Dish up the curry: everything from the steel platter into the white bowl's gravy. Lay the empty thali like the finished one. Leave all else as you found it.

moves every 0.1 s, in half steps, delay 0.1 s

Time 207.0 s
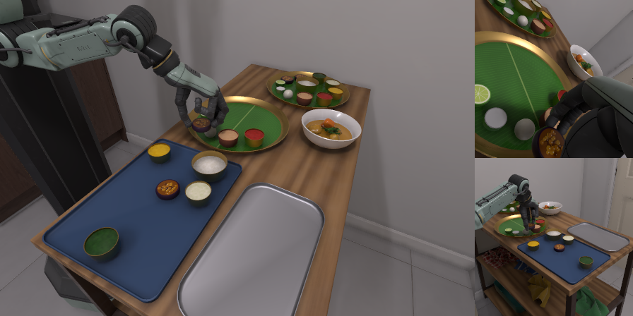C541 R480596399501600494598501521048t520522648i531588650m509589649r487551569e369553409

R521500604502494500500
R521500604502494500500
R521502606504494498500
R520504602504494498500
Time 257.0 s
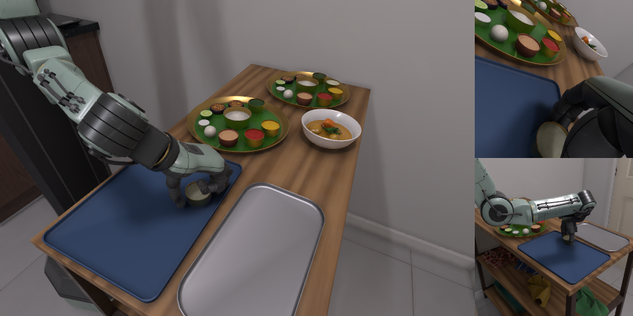C541 R483608343500600500581500559067t519513649i531599650m508598650r487548579e401546381

Rt500505500i500495500m500495500
Rt500504500i500495500m500495500
Rt500504500i500495500m500495500
Rt500504500i500495500m500495500
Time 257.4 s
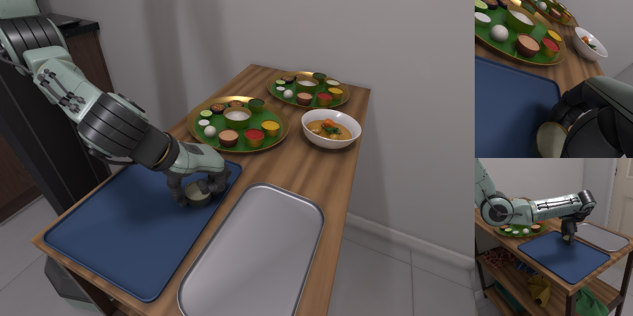C541 R483608343500600500581500559054t519519649i531592650m508591650r487548579e401546381

Rt500504500i500495500m500495500
Rt500500499i500499500m500499500
Rt500505499i500499500m500498499
Rt501509499i499498500m500497499r500500497
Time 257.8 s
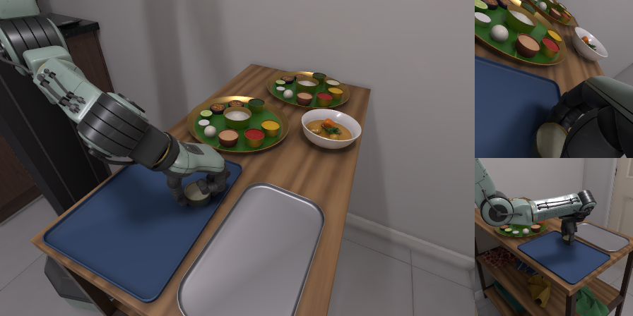C541 R483608343500600500581500559051t519518649i531589650m508589650r487548579e401546381

Rt501512499i499496499m500495498r500500496
R500498500
R500482502t500511499i500494499m500494499r500500497
R503464508m500494499r500500497
